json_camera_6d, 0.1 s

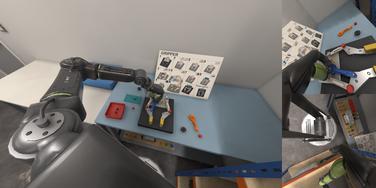R 201 611 352, 18 97 16, -23 -12 97, 96, tips 15 -12 123, 21 106 124, 4 106 125, -13 107 122, -28 104 102. L 102 39 627, 1 65 76, -98 14 -11, 6, tips 15 -36 124, 23 -56 126, 6 -58 125, -10 -43 55, -22 -42 51. Base. Head 33 49. Camera 1422, 0 -65 -76
{"right": {"position": [0.201, 0.611, 0.352], "rotation": [-0.956, 0.207, -0.205, -0.233, -0.119, 0.965], "gripper": 0.096, "thumb": [0.015, -0.012, 0.123], "index": [0.021, 0.106, 0.124], "middle": [0.004, 0.106, 0.125], "ring": [-0.013, 0.107, 0.122], "little": [-0.028, 0.104, 0.102]}, "left": {"position": [0.102, 0.039, 0.627], "rotation": [0.182, 0.744, -0.643, -0.983, 0.142, -0.114], "gripper": 0.006, "thumb": [0.015, -0.036, 0.124], "index": [0.023, -0.056, 0.126], "middle": [0.006, -0.058, 0.125], "ring": [-0.010, -0.043, 0.055], "little": [-0.022, -0.042, 0.051]}, "base": [0.000, 0.000, 0.000], "head": [0.578, 0.857]}

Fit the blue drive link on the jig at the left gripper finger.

{"right": {"position": [0.201, 0.611, 0.352], "rotation": [-0.956, 0.208, -0.205, -0.233, -0.119, 0.965], "gripper": 0.096, "thumb": [0.015, -0.012, 0.123], "index": [0.021, 0.106, 0.124], "middle": [0.004, 0.106, 0.125], "ring": [-0.013, 0.107, 0.122], "little": [-0.028, 0.104, 0.102]}, "left": {"position": [0.102, 0.040, 0.629], "rotation": [0.181, 0.744, -0.643, -0.983, 0.142, -0.114], "gripper": 0.000, "thumb": [0.015, -0.050, 0.119], "index": [0.022, -0.048, 0.123], "middle": [0.006, -0.053, 0.123], "ring": [-0.011, -0.044, 0.055], "little": [-0.021, -0.042, 0.051]}, "base": [0.000, 0.000, 0.000], "head": [0.577, 0.856]}
